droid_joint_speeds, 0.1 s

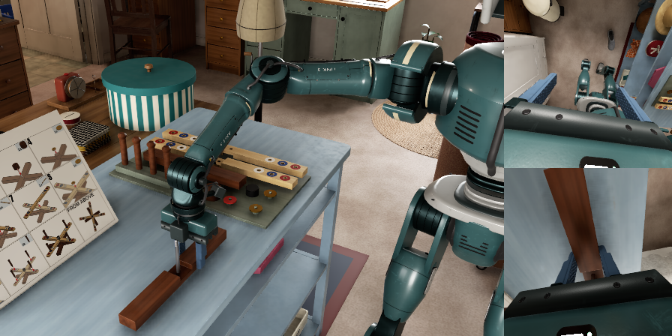R joints 94 55 -121 62 -74 67 -2, 520 -474 882, -1 0 -100, -11 99 0, 39. L joints 152 41 -110 110 140 -98 64, 316 156 1264, 0 0 -100, 0 -100 0, 110. Torso joints 429. Base. Camera 1158 112 1604, -72 -49 -50, -57 82 2

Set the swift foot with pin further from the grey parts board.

[0.23, 0.15, -0.08, 0.36, -0.17, 0.11, 0.72, 0.73, -0.01, 0.00, 0.00, -0.01, 0.00, 0.00, -0.01, 0.00, 0.000, 0.000, 0.000, 0.00]
